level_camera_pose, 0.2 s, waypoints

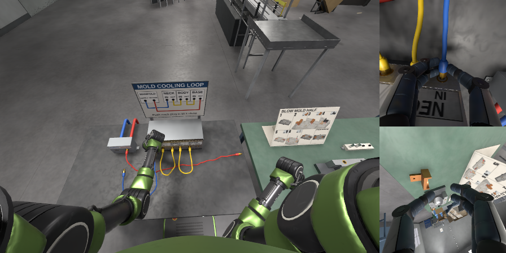R 551 767 205, 56 74 37, -16 -34 93, 30, tips 0 -24 145, 12 23 147, -12 23 147. L -248 914 414, 5 100 8, -100 6 -4, 11, tips 0 15 144, 12 -13 146, -12 -13 146. Base. Camera 977, 0 82 57, 100 0 0
R638692301556574537484466593030t500500500i500500500m500500500 L438729353505600508400506496011t500500500i500500500m500500500 B500500500

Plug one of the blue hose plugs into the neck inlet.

L438728359504600509400505495000t500473486i500525487m500526487
